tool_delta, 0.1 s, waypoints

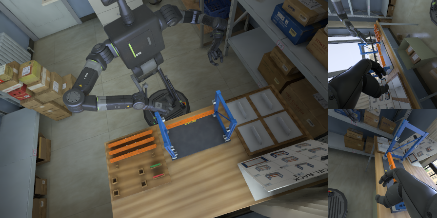R -174 950 481, 4 98 21, 99 -1 -17, 32, tips 15 23 125, 24 70 126, 6 70 126, -10 40 66, -22 39 60. L 178 896 746, 40 64 -66, 85 0 52, 24, tips 15 -27 124, 24 -67 125, 6 -66 125, -10 -40 66, -21 -39 60. Base. Camera 1069, -17 88 44, 98 19 0

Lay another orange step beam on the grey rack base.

R484462496508501469501t500499500i500500500r500501499l500500499 L500500500500500499499t500500500i500500500m500501500r499500500l501500500 B500500500
